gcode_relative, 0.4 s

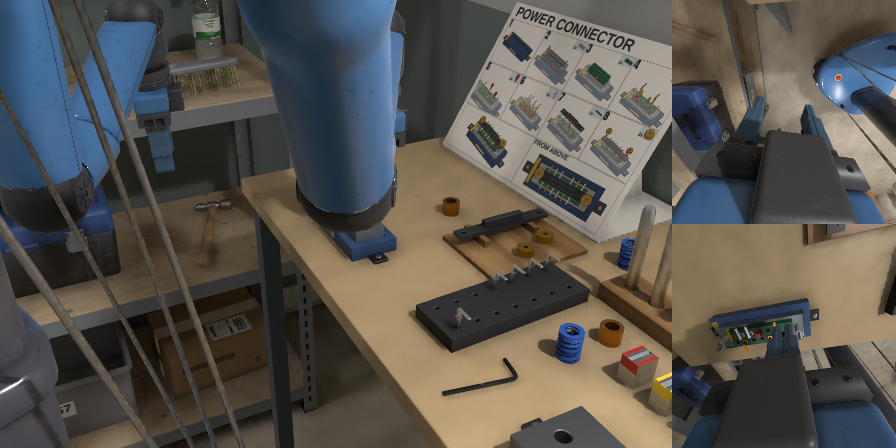R 481 74 95, -1 1 -100, -37 -93 0, 4. L 324 383 105, 9 6 -99, -56 -82 -10, 54. Base. Camera -201 -511 545, 62 60 -50, 69 -72 -2

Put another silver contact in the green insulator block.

T1 G91 G1 X0.5 Y0.1 Z-19.3 A0.0 B0.0 C0.0 S5.8
